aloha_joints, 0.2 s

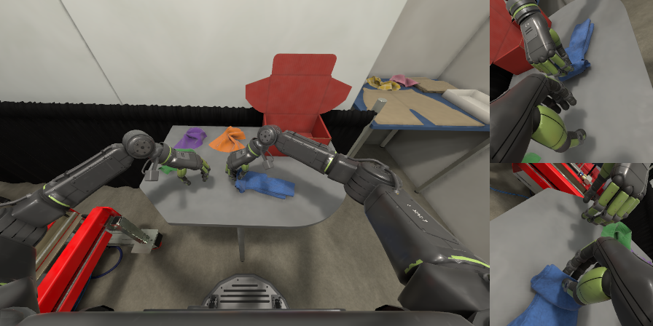R joints 67 19 -74 75 94 -63 -48, 495 29 839, 0 3 -100, -7 100 3, 2, tips 16 41 123, 22 58 125, 4 58 125, -13 53 122, -28 54 109. L joints 51 54 -53 106 86 -66 -27, 453 177 878, 0 0 -100, -37 93 0, 41, tips 15 -19 124, 21 -75 125, 4 -75 125, -13 -75 122, -28 -77 109. Torso joints 394. Base. Head 0 48. Camera 102 1 1361, 67 0 -74, 0 -100 0
[0.882, 0.936, -0.921, 1.855, 1.497, -1.148, -0.471, 0.42, 0.015, -0.019, 0.124, 0.021, -0.075, 0.125, 0.004, -0.075, 0.125, -0.013, -0.075, 0.122, -0.028, -0.077, 0.109, 1.161, 0.329, -1.300, 1.308, 1.639, -1.096, -0.833, 0.02, 0.016, 0.041, 0.123, 0.022, 0.058, 0.125, 0.004, 0.058, 0.125, -0.013, 0.053, 0.122, -0.028, 0.054, 0.109, 0.394, 0.000, 0.000, 0.000, -0.001, 0.837]

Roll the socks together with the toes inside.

[0.884, 0.936, -0.920, 1.856, 1.498, -1.150, -0.470, 0.43, 0.015, -0.019, 0.124, 0.021, -0.075, 0.125, 0.004, -0.075, 0.125, -0.013, -0.075, 0.122, -0.027, -0.077, 0.109, 1.104, 0.409, -1.251, 1.352, 1.724, -1.017, -0.897, 0.00, 0.017, 0.056, 0.117, 0.021, 0.047, 0.121, 0.004, 0.053, 0.123, -0.013, 0.052, 0.122, -0.028, 0.054, 0.109, 0.393, 0.000, 0.000, 0.000, -0.001, 0.837]
